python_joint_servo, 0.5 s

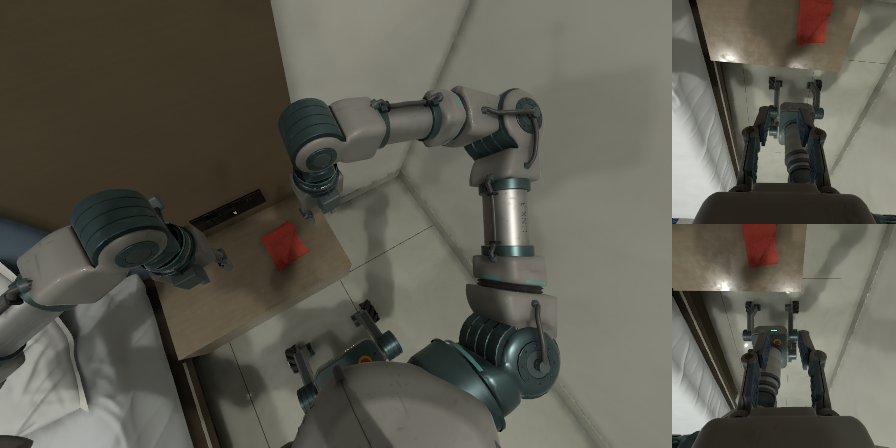R joints 128 36 -80 113 112 -102 79, 453 -109 890, -1 1 -100, 3 -100 -1, 36. L joints 131 37 -84 114 113 -100 81, 450 115 888, 0 -1 -100, 2 -100 1, 36. Torso joints 113. Base. Camera 257 -29 1369, 31 -18 -93, -51 -86 0
right.servo_j([2.230, 0.625, -1.389, 1.970, 1.957, -1.787, 1.387])
right.gripper.move(0.036)
left.servo_j([2.289, 0.654, -1.458, 1.994, 1.979, -1.739, 1.417])
left.gripper.move(0.036)
torso.move(0.113)
base.move(0.000, 0.000, 0.000)

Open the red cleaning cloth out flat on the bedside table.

right.servo_j([2.231, 0.625, -1.389, 1.973, 1.958, -1.787, 1.390])
left.servo_j([2.289, 0.656, -1.457, 1.998, 1.979, -1.738, 1.419])
base.move(0.039, -0.005, -0.042)
